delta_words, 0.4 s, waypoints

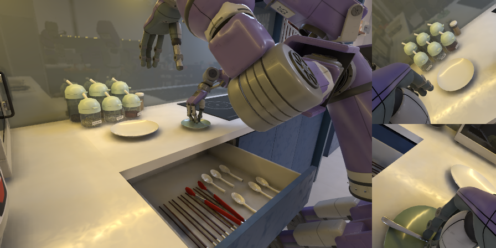R 57 287 887, 6 99 -8, -80 1 -60, 2, tips 15 37 125, 24 54 126, 6 55 126, -10 41 62. L -52 24 524, 0 100 0, 64 0 -77, 96, tips 15 12 123, 21 -106 124, 4 -106 125, -13 -107 122. Camera 514, 1 33 94, 100 -2 0

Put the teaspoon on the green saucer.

R down 2 close 2t501505499i499498499m500498500r500500500 L right 0
